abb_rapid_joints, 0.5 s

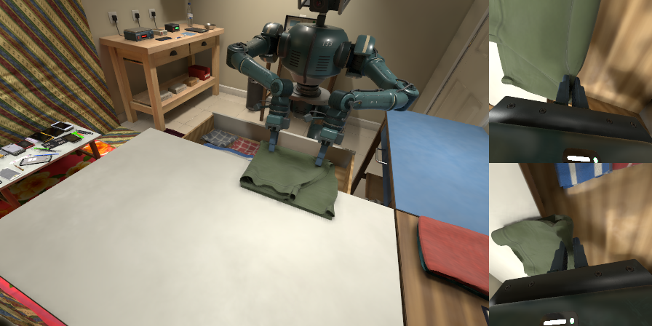R joints 89 10 -95 68 -103 72 -28, 598 -2 800, 31 8 -95, -95 3 -31, 12. L joints 78 32 -77 81 67 -81 -48, 602 169 801, 31 -3 -95, -95 8 -31, 7. Torso joints 257. Base. Camera 1294 138 1275, -74 -26 -62, -38 92 7
T_ROB_R: MoveAbsJ [88.6,9.8,-94.5,67.9,-102.8,71.6,-28.3], vmax, fine, tool0;
T_ROB_R: g_MoveTo 12.3;
T_ROB_L: MoveAbsJ [77.7,32.5,-76.9,80.6,66.8,-80.8,-47.9], vmax, fine, tool0;
T_ROB_L: g_MoveTo 7.4;
Set_torso [257.1];
Set_base [0.0,0.0,0.0];

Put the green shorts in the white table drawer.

T_ROB_R: MoveAbsJ [88.4,13.1,-95.9,78.3,-105.3,72.3,-21.2], vmax, fine, tool0;
T_ROB_R: g_MoveTo 9.2;
T_ROB_L: MoveAbsJ [75.5,37.1,-77.0,90.9,65.4,-81.7,-42.3], vmax, fine, tool0;
T_ROB_L: g_MoveTo 5.2;
Set_base [0.2,0.1,0.0];
